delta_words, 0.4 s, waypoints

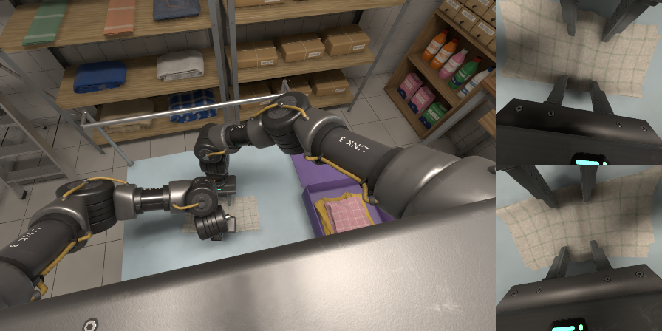R -95 770 292, 1 97 -24, -100 0 -5, 42. L -93 769 204, 0 98 21, 100 1 -2, 43. Base. Head -12 60. Camera 795, 0 87 50, 100 0 0

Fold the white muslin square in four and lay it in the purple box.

R left 1 down 15 near 1 tipaway 0 L down 16 away 1 tipaway 0 B500500500 E499500
